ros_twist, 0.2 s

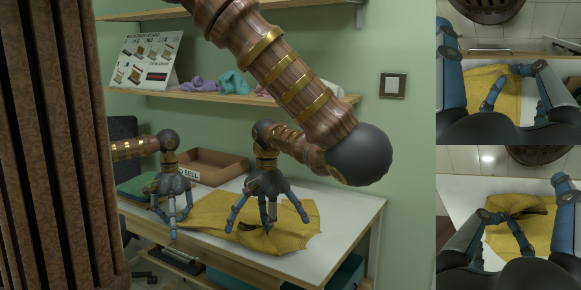R 428 -217 79, 0 0 -100, 68 73 0, 0, tips 0 -10 176, 115 0 177, 0 9 175, -122 0 175. L 385 131 16, 0 0 -100, -70 71 0, 19, tips 0 19 176, 134 0 168, 0 -19 176, -135 0 166. Base. Camera -436 -726 617, 75 59 -28, 61 -79 -4

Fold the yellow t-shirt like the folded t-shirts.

right_twist: {linear: {x: 0.000, y: 0.000, z: 0.000}, angular: {x: 0.00, y: 0.00, z: 0.00}}
right_gripper: {position: 0.000}
right_thumb: {thumb_x: 0.000, thumb_y: 0.000, thumb_z: 0.000}
right_index: {index_x: 0.000, index_y: 0.000, index_z: 0.000}
right_middle: {middle_x: 0.000, middle_y: 0.000, middle_z: 0.000}
right_ring: {ring_x: 0.000, ring_y: 0.000, ring_z: 0.000}
left_twist: {linear: {x: 0.002, y: -0.002, z: 0.007}, angular: {x: 0.00, y: 0.00, z: 0.00}}
left_gripper: {position: 0.014}
left_thumb: {thumb_x: 0.000, thumb_y: -0.027, thumb_z: -0.012}
left_index: {index_x: -0.012, index_y: 0.000, index_z: 0.010}
left_middle: {middle_x: 0.000, middle_y: 0.034, middle_z: -0.020}
left_ring: {ring_x: 0.012, ring_y: 0.000, ring_z: 0.005}
cmd_vel: {linear: {x: 0.000, y: 0.000}, angular: {z: 0.00}}
